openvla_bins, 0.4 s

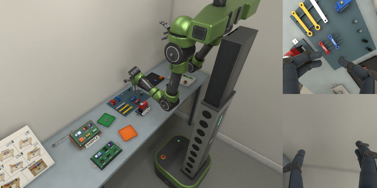R 189 -571 1595, -57 -36 74, -13 -85 -51, 126, tips 0 -75 146, 12 74 147, -12 74 147. L -57 -27 1498, 1 78 63, -15 -62 77, 36, tips 0 27 129, 12 -25 130, -12 -25 130. Base. Camera 1077, -1 -76 -65

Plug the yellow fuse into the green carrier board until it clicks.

128 128 128 128 128 128 255 128 128 128 128 128 128 128 128 128 165 71 198 127 151 148 73 128 128 128 128 128 128 128 128 128 128 128 128
